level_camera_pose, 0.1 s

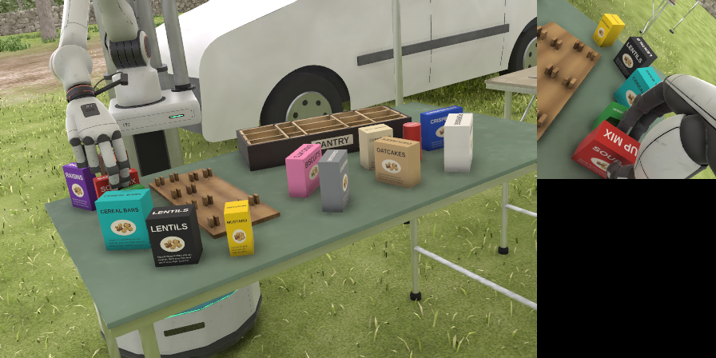R -403 396 1191, 0 100 0, 45 0 -89, 40, tips 21 36 177, 34 97 178, 9 98 178, -14 57 94, -30 56 85. Base. Camera 491, -4 34 94, 99 12 0
R399599548500600500545500411040t500500500i500500500m500500500r500500500l500500500 B500500500

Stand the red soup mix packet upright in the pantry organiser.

R399599548500600500545500411032t500505500i500496500m500495500r499500500l501500500
